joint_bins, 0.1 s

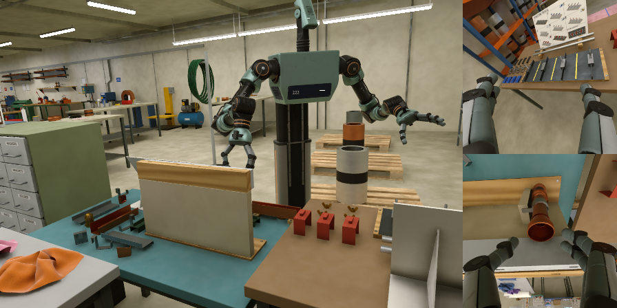R joints 12 41 104 27 -98 -44, 518 -474 300, 29 -24 -93, 65 76 0, 68, tips 0 -43 145, 12 42 146, -12 42 147. L joints -15 36 130 17 -42 76, 535 287 366, 91 -14 -39, -34 -79 -52, 126, tips 0 75 145, 12 -74 147, -12 -74 147. Torso joints 817. Base. Camera 1587 -693 614, -96 18 -23, 20 98 -6

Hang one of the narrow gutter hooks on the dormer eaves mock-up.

122 141 131 140 128 134 90 128 130 128 128 126 128 128 126 128 128 128 128 128 128 128 255 128 128 128 128 128 128 128 128 128 128 128 128 128
